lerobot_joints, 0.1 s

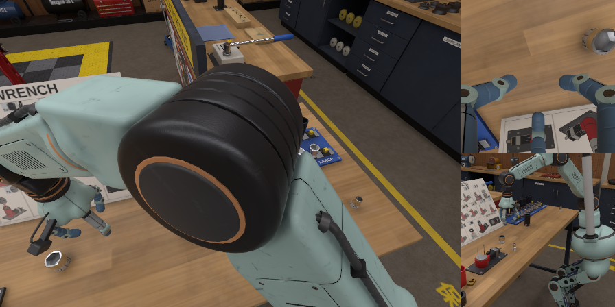R joints -50 28 81 -9 65 10, 350 417 80, 0 -1 -100, 72 69 -1, 59, tips 0 -38 146, 32 19 146, -33 19 147. Torso joints 179. Base. Camera 52 185 565, 62 -21 -75, -32 -95 0
{"j1.pos": -50.1, "j2.pos": 27.6, "j3.pos": 81.4, "j4.pos": -9.5, "j5.pos": 64.7, "j6.pos": 10.1, "grip.pos": 42, "thumb_x.pos": 0.0, "thumb_y.pos": -37.8, "thumb_z.pos": 146.2, "index_x.pos": 32.3, "index_y.pos": 18.9, "index_z.pos": 146.2, "middle_x.pos": -32.7, "middle_y.pos": 18.9, "middle_z.pos": 146.7, "t1.pos": 178.9, "forward.pos": 0.0, "left.pos": 0.0, "turn_left.pos": 0.0}

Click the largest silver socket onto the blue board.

{"j1.pos": -54.0, "j2.pos": 32.8, "j3.pos": 75.2, "j4.pos": -9.7, "j5.pos": 65.8, "j6.pos": 13.3, "grip.pos": 42, "thumb_x.pos": 0.0, "thumb_y.pos": -37.1, "thumb_z.pos": 146.2, "index_x.pos": 32.0, "index_y.pos": 18.6, "index_z.pos": 146.2, "middle_x.pos": -32.5, "middle_y.pos": 18.3, "middle_z.pos": 146.8, "t1.pos": 178.9, "forward.pos": 0.0, "left.pos": 0.2, "turn_left.pos": 0.0}
